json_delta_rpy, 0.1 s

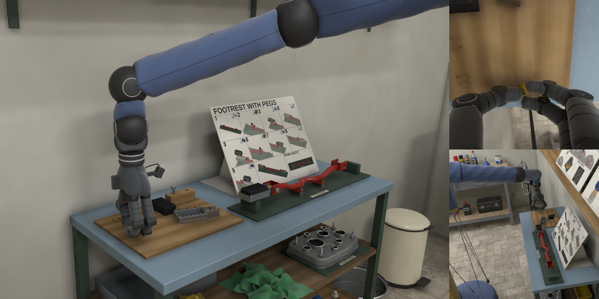R 891 75 859, 0 0 -100, -90 45 0, 2, tips 0 -15 158, 15 12 160, -15 7 158. Camera 231 864 1370, 45 -85 -28, -88 -48 3

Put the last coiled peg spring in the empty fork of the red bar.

{"arm": {"position": {"x": -1.8, "y": -4.8, "z": 17.9}, "rotation": {"roll": 0.9, "pitch": -2.1, "yaw": 0.4}, "grip": 0.00}}
